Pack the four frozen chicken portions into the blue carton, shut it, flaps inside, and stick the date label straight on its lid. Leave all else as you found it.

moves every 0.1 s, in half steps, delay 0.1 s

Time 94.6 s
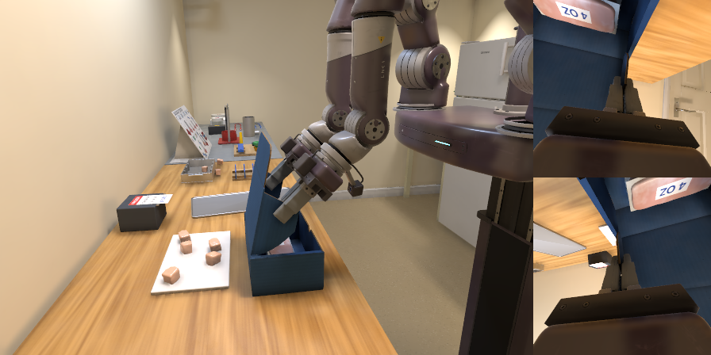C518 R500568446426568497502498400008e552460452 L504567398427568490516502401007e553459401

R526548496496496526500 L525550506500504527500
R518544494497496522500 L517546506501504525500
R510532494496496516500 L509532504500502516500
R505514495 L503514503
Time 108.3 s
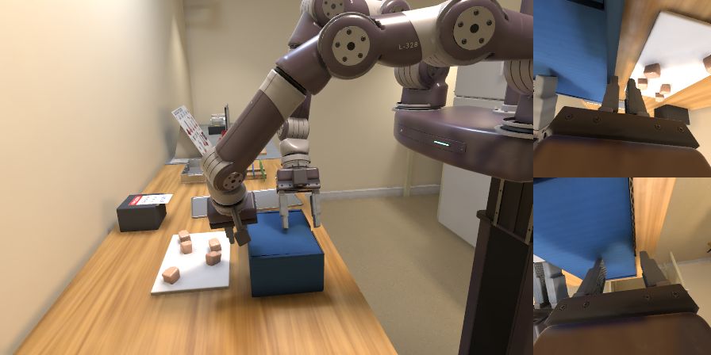C518 R517584420504586450600501509060e534467456 L481588421501584554401507491016e531492386

L502498500
R504496501500500500470 L502496500
R502468500499500506500 L500488498
R495438503498500516500 L499478496
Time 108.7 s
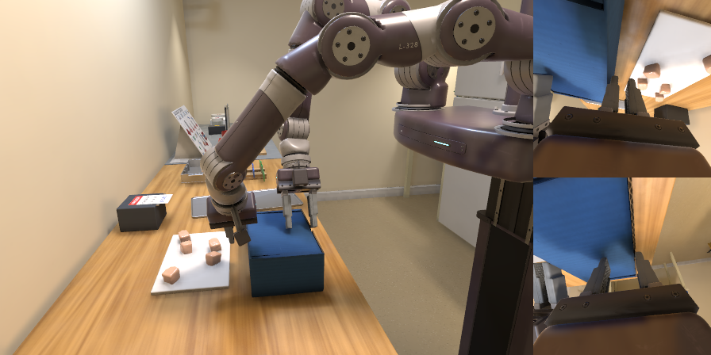C518 R517583420503586450600501509032e534467456 L480588421501584554401507491016e531492386

R480420524496500528500 L500470492
R460420548494498536500 L500464490
R441448573496498536500 L498458489
R429480588496498534500 L499454487498500500500
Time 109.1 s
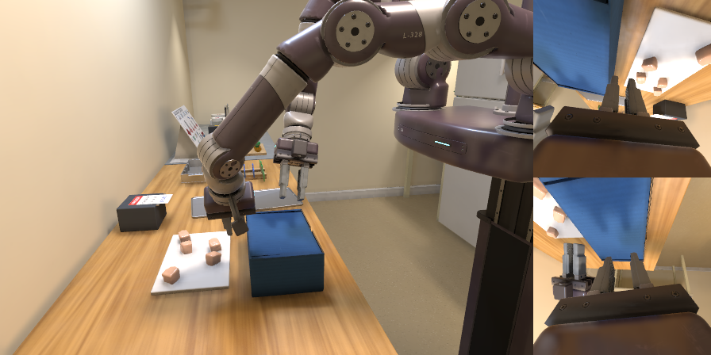C518 R510567427485583447597524509030e541454463 L480581419501584554401507491016e531487385

R423494595495500532500 L502454484
R423496597495500532500 L508454481
R425494596497500532500 L518456475500500502500
R427492596497500532500 L523458472499500506500
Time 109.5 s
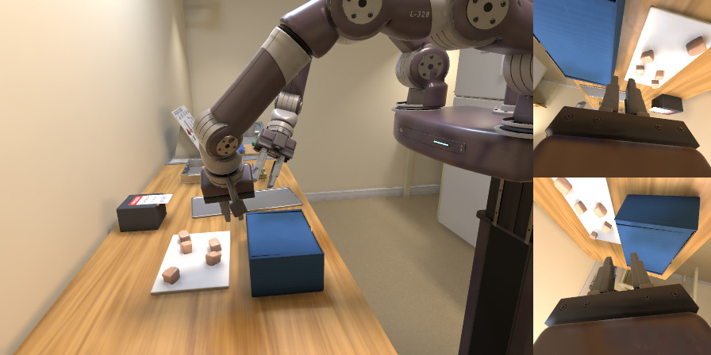C518 R493565448466575443588546509030e540456478 L480571415501585553401507491016e533479383

R425492596496500534500 L531464472497502505500
R425492596496500534500 L533470471497502505500
R425494598497500532500 L535476471499500504500
R425494596495500532500 L537478471499500504500
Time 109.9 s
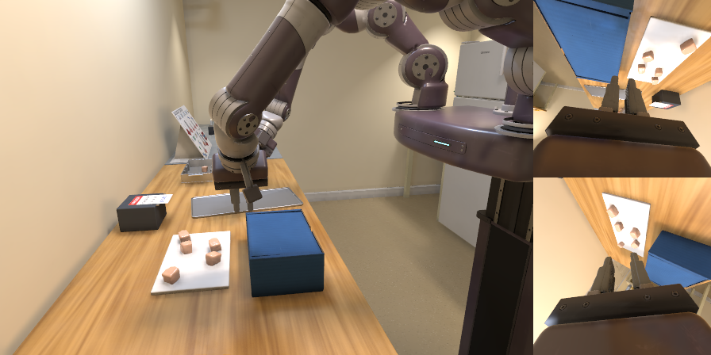C518 R474564472448561440573568507030e536467497 L487563408496586552400501491016e539465379

R427492596495500532500 L537478471497500503500
R429490597497500532500 L533480473497502503500
R429490595497502532500 L530482478497502503500
R433492589495502532500 L525486481
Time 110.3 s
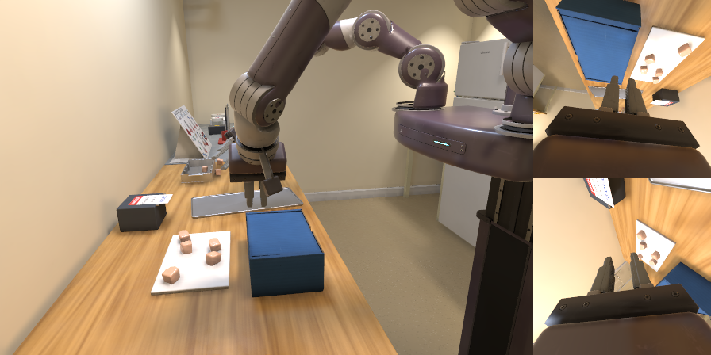C518 R460562490438548438557582506030e535477507 L493559403494586550400498491016e543459377

R446494574496500526500 L520490484500500502500
R461496553498502518500 L515492489500500502500
R480496526500502510500 L510494492
hold
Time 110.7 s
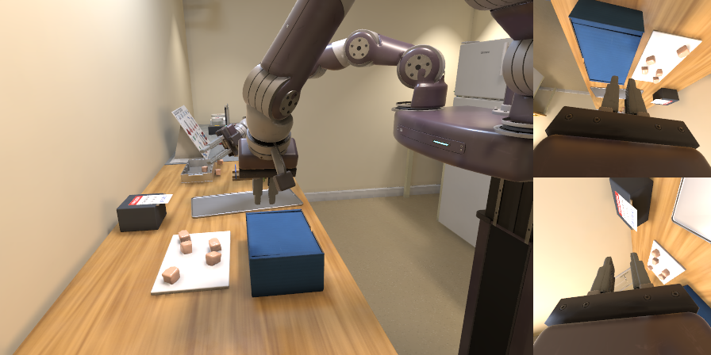C518 R448561505431535437543590503030e534494516 L497557400492587550400496491016e547454375

hold
hold
hold
hold
hold
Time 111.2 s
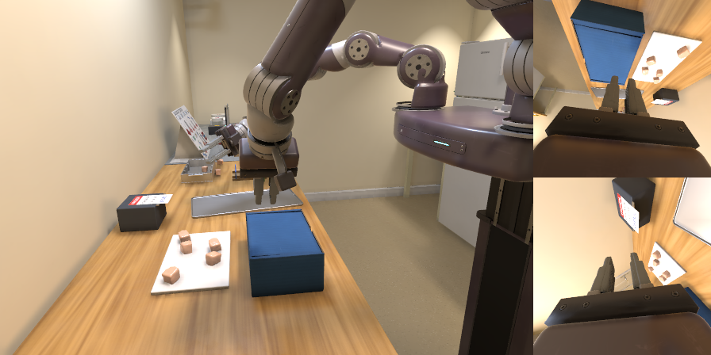C518 R448561505430535437542591503030e534494516 L497557400493587550400497491016e547454375

R501500496
hold
hold
R502496498
hold
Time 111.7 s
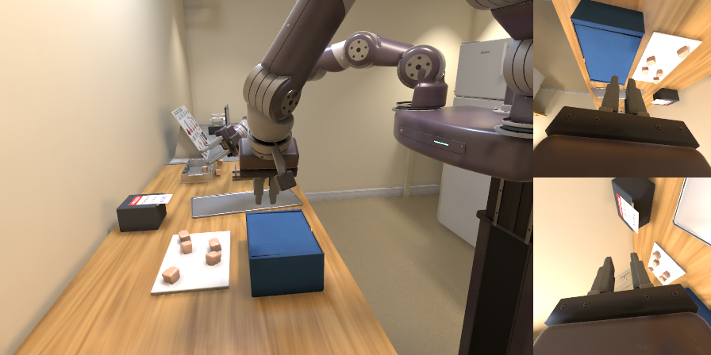C518 R448562505430535437542591503030e533495516 L497557400493587550400497491016e546454375

B504500500
B515499499
B528498498
R492504498 B537498497
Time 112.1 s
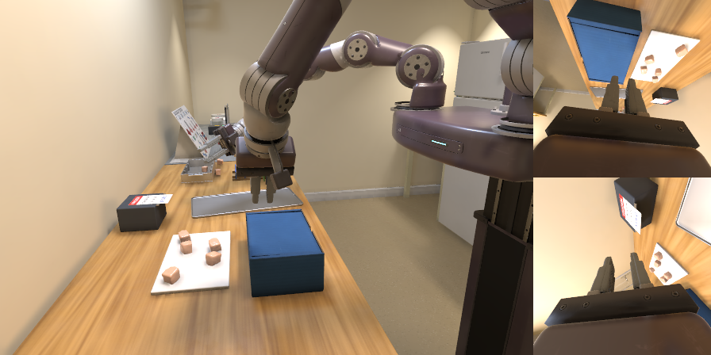C518 R445560505430534438542591503030e531495516 L494557400492586550400496491016e544455375

B538498497
B531498498
B517499499
hold
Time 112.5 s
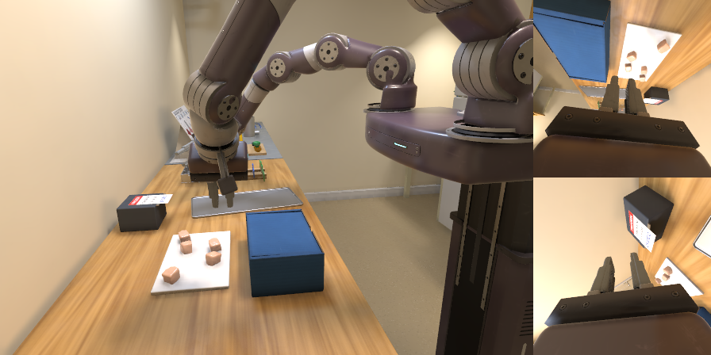C518 R428563506430535438543590503030e516495516 L476558400494587550400497492016e528455375

hold
hold
hold
hold
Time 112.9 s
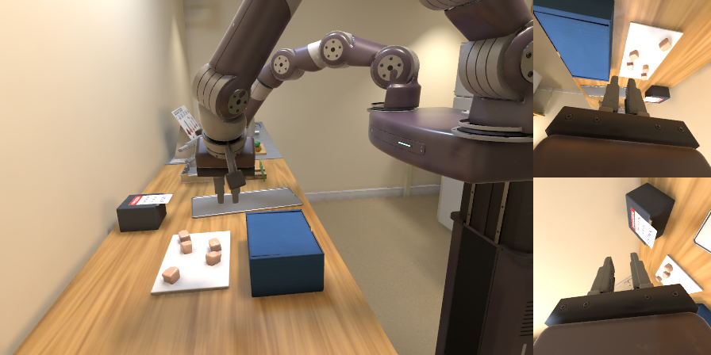C518 R431561506430535438542591503030e515495516 L479557400493586550400496492016e527454375

hold
hold
hold
hold
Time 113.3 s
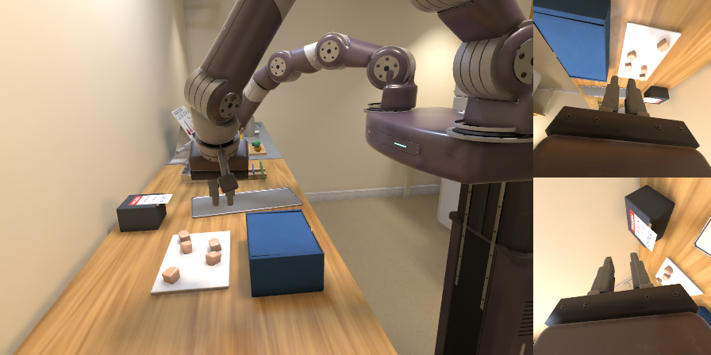C518 R429562506430535438542591503030e515495516 L477557400493587550400497492016e527454375

R503502497
R499524484
R498548471
R499568459
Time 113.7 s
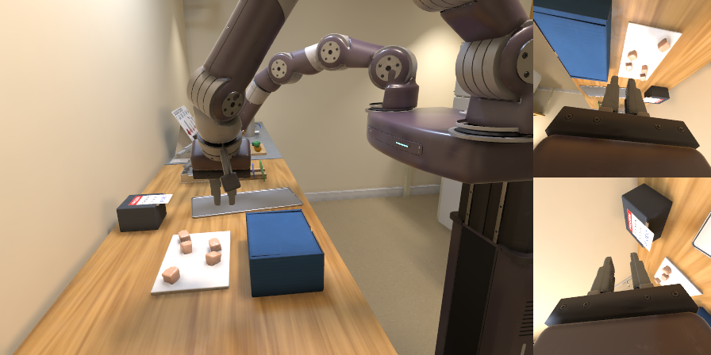C518 R430565504430535438542591503030e515496516 L478557400493587550400497492016e527455375

R498576453
R493564456
R488546463
R484530470
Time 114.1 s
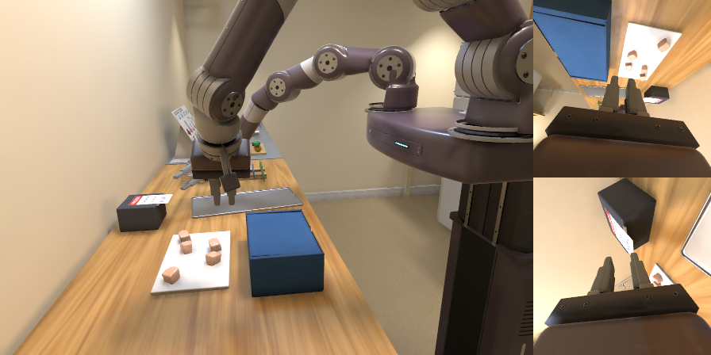C518 R428580494430535438542591503030e513509511 L478557400493587550400497492016e527454375

R481518473
R477510475
R478508477
R489504485
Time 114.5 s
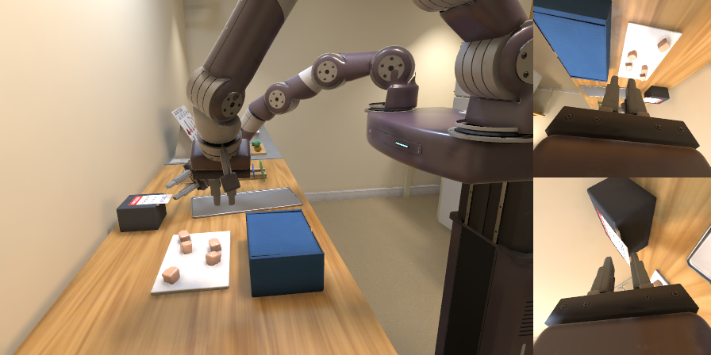C518 R423585489430535438542590503030e511517507 L478557400493587550400497492016e527454375

hold
R502496498
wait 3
R502496498500500500470
hold
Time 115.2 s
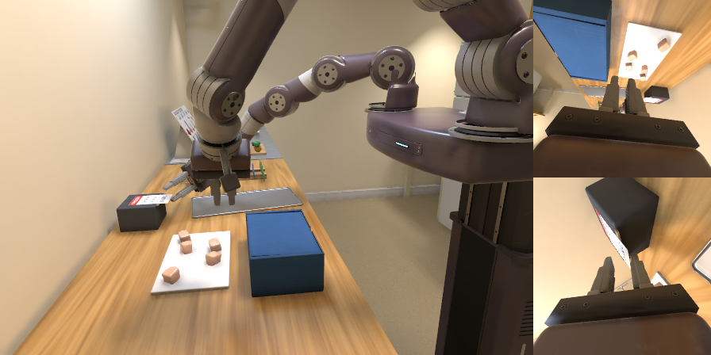C518 R422586488430535438542591503030e511519505 L478557400493587550400497492016e527454375

hold
hold
hold
hold
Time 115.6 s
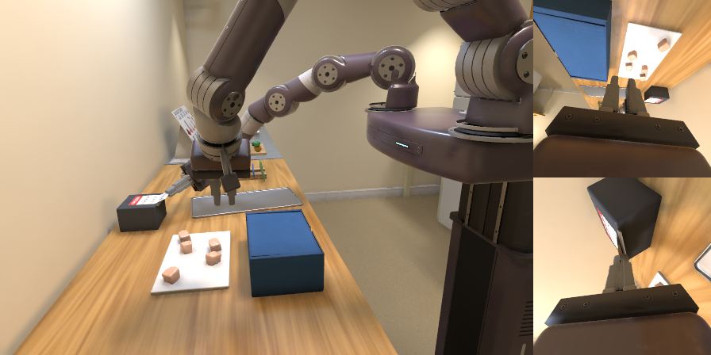C518 R421585488430535438542591503000e511519505 L478557400493586550400497492016e527454375

R504492499
R504474499
R507458497
R511450494
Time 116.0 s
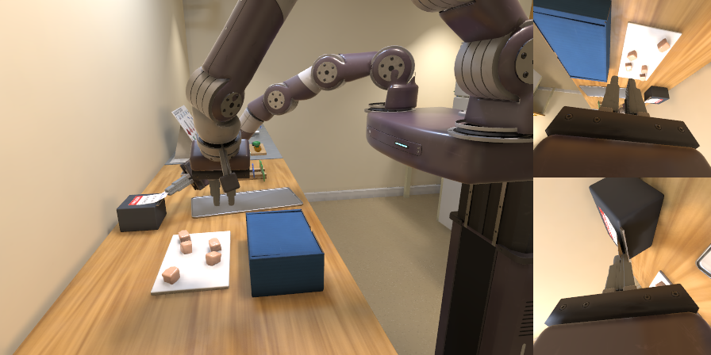C518 R421583488430535438542591503000e511516505 L477557400493587550400497492016e527454375

R515438489
R518428481
R528424473
R539428463
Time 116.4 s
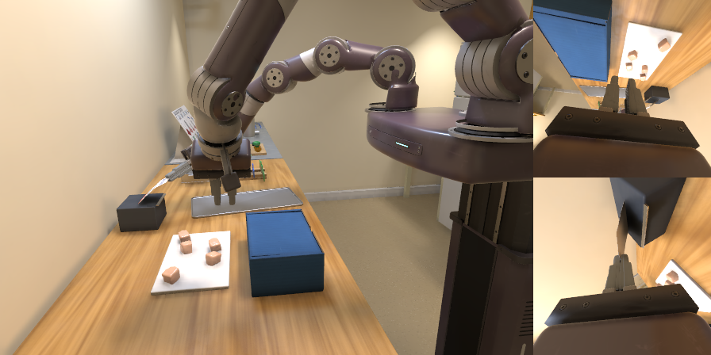C518 R424570486429535438542591503000e510500505 L478557400493587550400497492016e527454375

R554444448
R572464432
R585480420
R590490417
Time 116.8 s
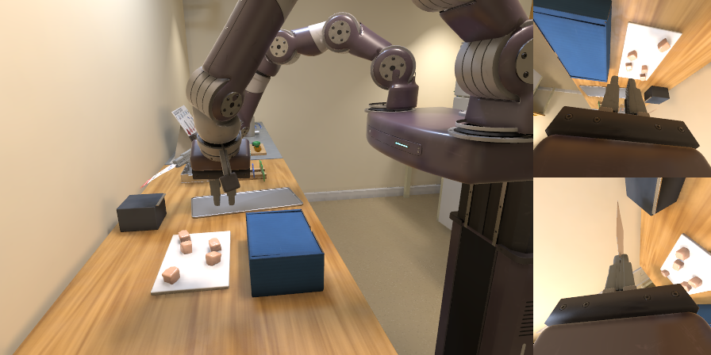C518 R438558473429535439543590503000e515478497 L478557400493587550400497492016e527454375

R590494415
R590496415498496502500
R590498415
R590498415
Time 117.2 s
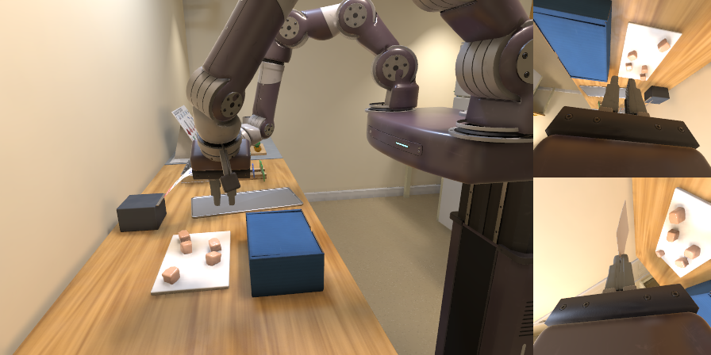C518 R455557457430535438542591503000e518472490 L478557400493586550400497492016e527455375

R592498415
R591498417
R590496417
R590498417
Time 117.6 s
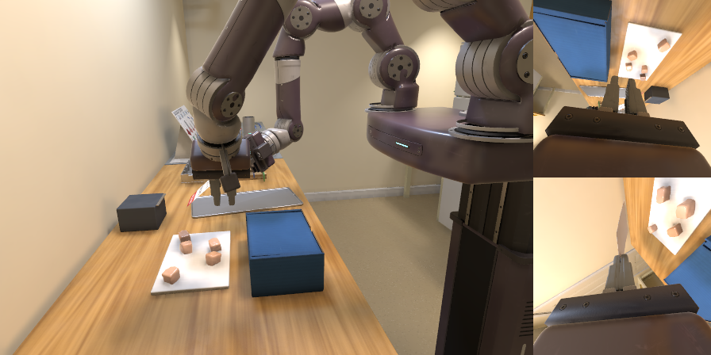C518 R475557439430535438542591503000e523469476 L478557400493586550400497492016e527455375

R579498427
R561498446
R540498466
hold
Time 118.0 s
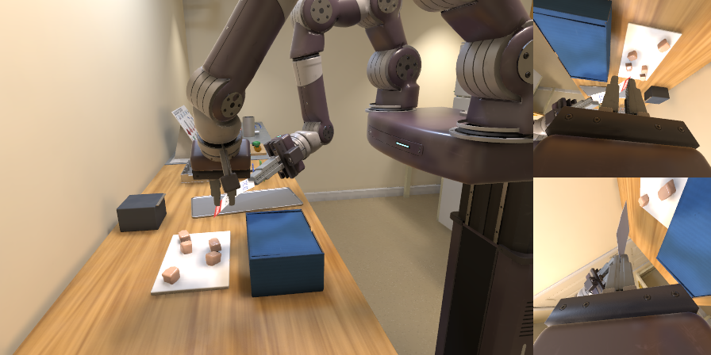C518 R491557424430535438542591503000e529468460 L478557400493586550400497492016e527455375

R504498499500498500500
hold
hold
hold
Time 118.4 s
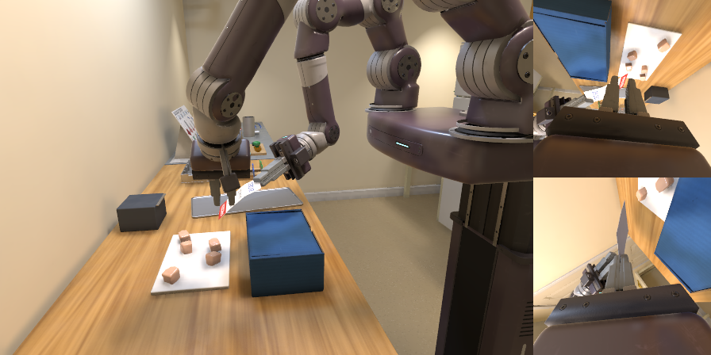C518 R493557422430535437542591504000e530468458 L478557400493586550400497492016e527455375

hold
hold
hold
B496500500
B484501501
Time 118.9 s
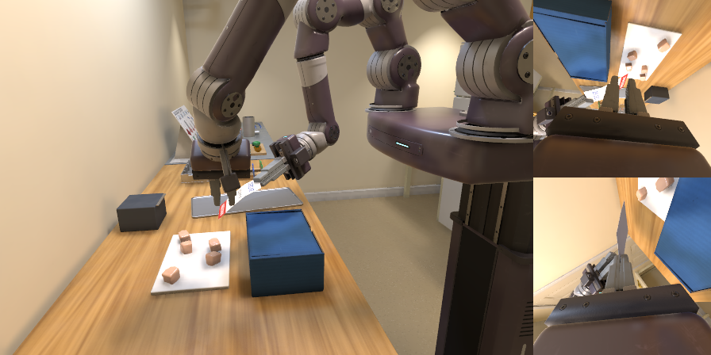C518 R493557422430535437542591504000e530468458 L478557400493586550400497492016e527455375

B469503502
B460504503
B461504503
B472502502
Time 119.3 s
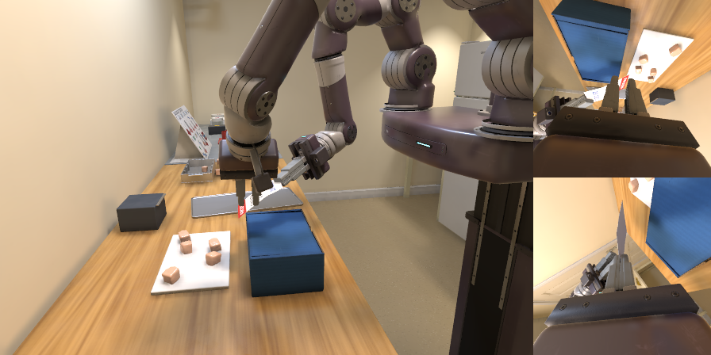C518 R508557422431535437542591504000e541468457 L492557399493586550400496491016e539454375

B488501501
hold
hold
hold
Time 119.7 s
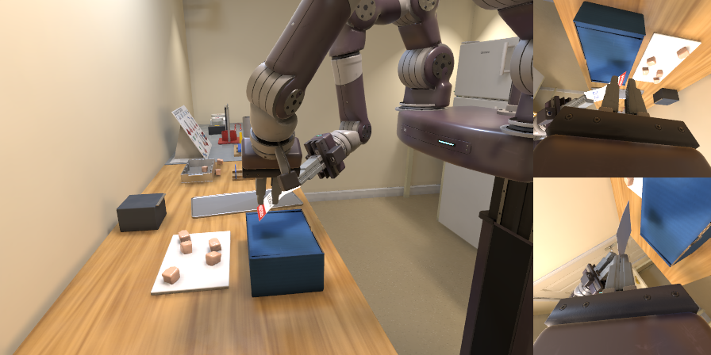C518 R511557421431535437542590504000e548468457 L496558399493586550400497491016e546455374

hold
hold
hold
hold
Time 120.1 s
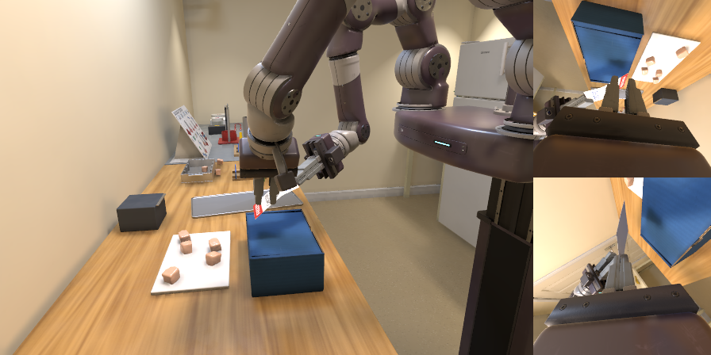C518 R513557421431535436542591504000e548468457 L497557399492586550400496491016e546454374

hold
hold
R500526508
R499552514 L505498505
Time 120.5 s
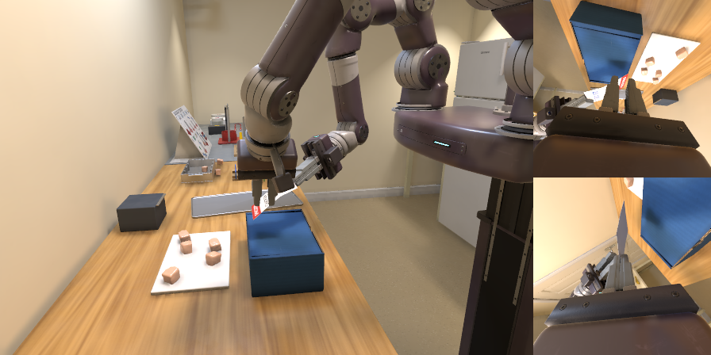C518 R512558421431535436542591504000e548468457 L496558399493586550400497491016e546455374

R497556512 L501510525
R501548506 L497524549
R507540504 L494536570
R514534503500500500500 L494544581
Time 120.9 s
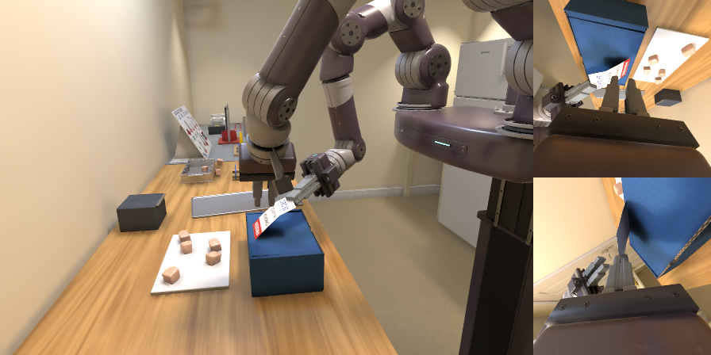C518 R511570423431535436542591504000e543480458 L496561406493587550400497491016e545456378

R516532504 L496546571
R516532504 L498544555
R512530501 L499546539
R510526500 L500546529
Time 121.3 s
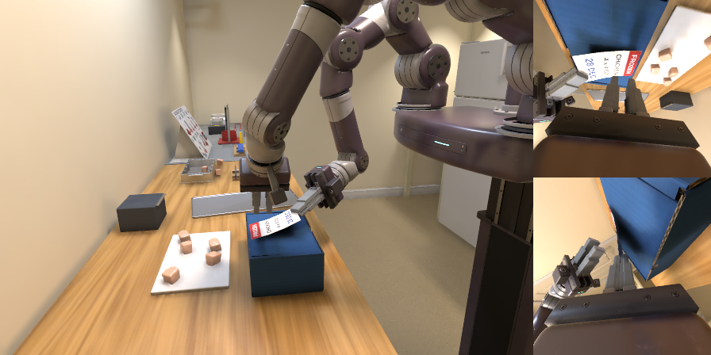C518 R514577424431534436542591504000e543489458 L495572420493587549400497491016e540464387

R506514499 L499542520
L499534512499500504500
L501526506501500506500
L503520503501500506500
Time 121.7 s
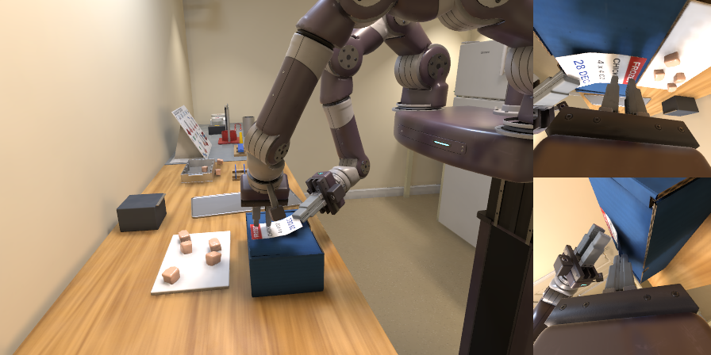C518 R515580424431535436542591504000e542493457 L494581424492587549400496491016e538472390

L502512498
hold
hold
hold
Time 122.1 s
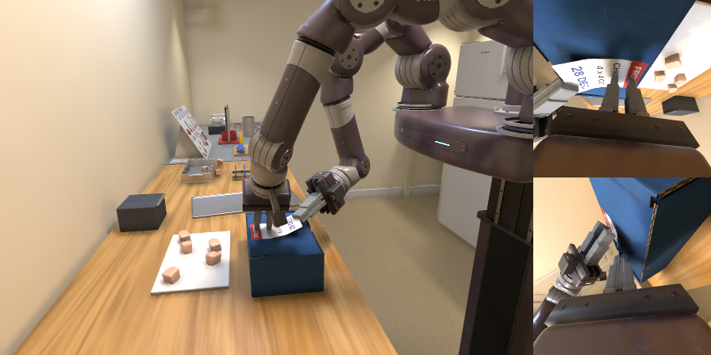C518 R515580424431535436542591504000e542493457 L495583424490586550401494491016e537474390

R502498500500500500510
R502498500500500500508
hold
hold
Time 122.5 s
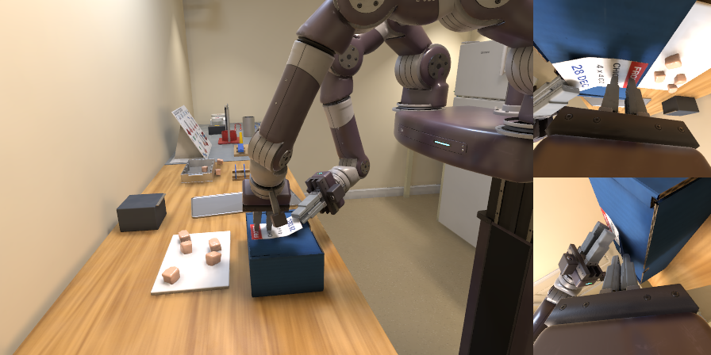C518 R515580424431535436542591504006e542492457 L495583424490586550401494491016e537474390

R508498502
R515498505 L502504500
R521498507 L502504500500500498500
R521498509 L502504500500500490500
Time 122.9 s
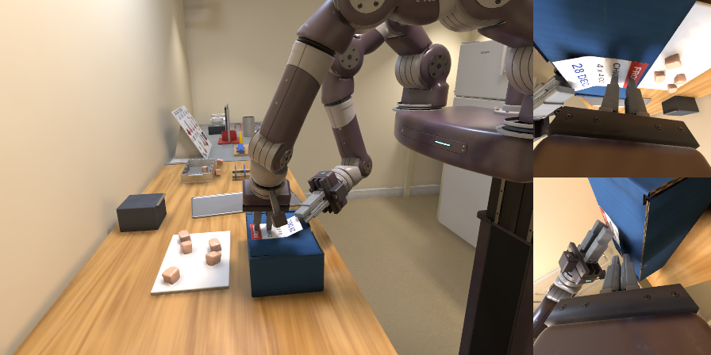C518 R517580425431535436542591504006e543493457 L495583424490586550401494491016e537475390

R521498509 L502504498501500488500
R523498509 L502504498499500494500
R520492519 L502498498
R514480536 L502484498499500506500
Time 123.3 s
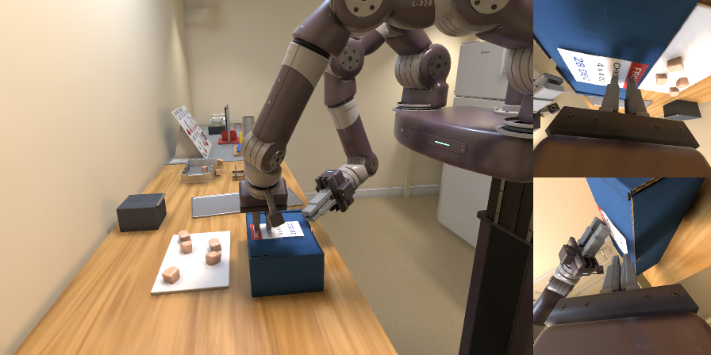C518 R521579427431535436542591504006e543493458 L495583424495587550400500491016e536476390

R508468557 L520478502
R501458576 L554484506499500504500
R496454589 L564498508
R491454592 L548514505
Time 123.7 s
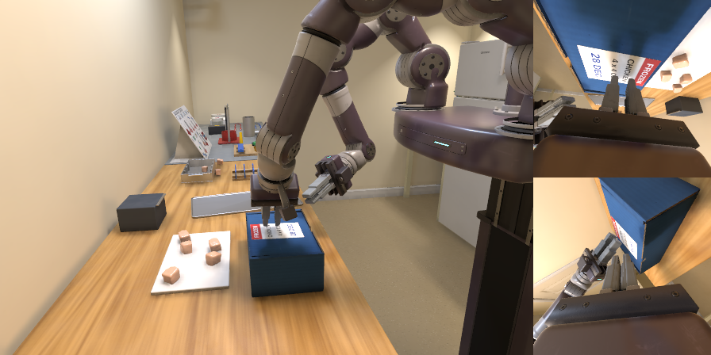C518 R522572441431535436542591504006e542488476 L501580425492587549400496491016e539470391

R488456592 L526520502500500498500
R486458587 L510516500501500494500
R489464575 L502508498500500498500
R493472558 L500504498500500508500
